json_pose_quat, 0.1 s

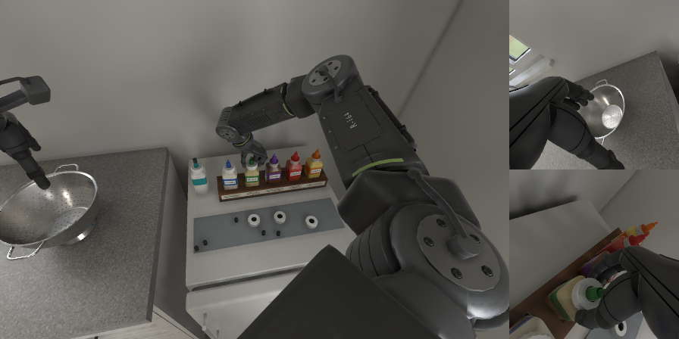R 527 -409 136, 5 17 -98, -31 -93 -17, 40, tips 11 13 105, 20 66 105, 4 65 106, -9 35 47, -18 35 43. L 510 32 447, 0 0 -100, -100 0 0, 81, tips 13 10 103, 18 -89 104, 3 -90 105, -11 -90 102, -24 -88 86. Base. Head -42 47. Camera 115 -54 691, 51 -45 -73, -67 -75 0
{"right": {"position": [0.527, -0.409, 0.136], "rotation": [0.086, -0.983, 0.159, -0.012], "gripper": 0.040, "thumb": [0.011, 0.013, 0.105], "index": [0.020, 0.066, 0.105], "middle": [0.004, 0.065, 0.106], "ring": [-0.009, 0.035, 0.047], "little": [-0.018, 0.035, 0.043]}, "left": {"position": [0.510, 0.032, 0.447], "rotation": [0.000, 0.707, -0.707, -0.001], "gripper": 0.081, "thumb": [0.013, 0.010, 0.103], "index": [0.018, -0.089, 0.104], "middle": [0.003, -0.090, 0.105], "ring": [-0.011, -0.090, 0.102], "little": [-0.024, -0.088, 0.086]}, "base": [0.000, 0.000, 0.000], "head": [-0.728, 0.819]}

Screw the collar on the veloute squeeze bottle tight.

{"right": {"position": [0.526, -0.408, 0.135], "rotation": [0.088, -0.985, -0.147, 0.014], "gripper": 0.044, "thumb": [0.011, 0.011, 0.105], "index": [0.020, 0.067, 0.105], "middle": [0.004, 0.068, 0.106], "ring": [-0.009, 0.035, 0.048], "little": [-0.018, 0.034, 0.044]}, "left": {"position": [0.510, 0.031, 0.448]}, "head": [-0.726, 0.818]}
